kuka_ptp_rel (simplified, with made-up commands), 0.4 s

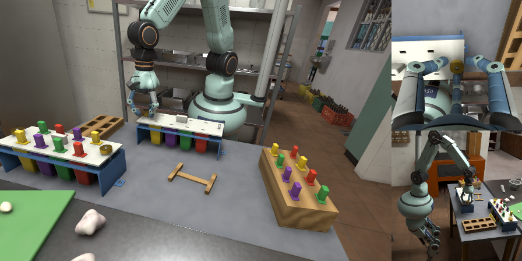R joints 25 16 115 5 43 88, 378 -178 115, 0 0 -100, -44 -90 0, 39, tips 0 -28 146, 24 14 147, -24 14 147. Torso joints 280. Base. Camera 947 177 383, -86 -24 -45, -31 95 8

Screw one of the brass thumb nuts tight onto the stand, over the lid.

PTP_REL {A1 0.00, A2 -0.07, A3 0.11, A4 -0.01, A5 -0.09, A6 -47.58}
GRIP(39.7)
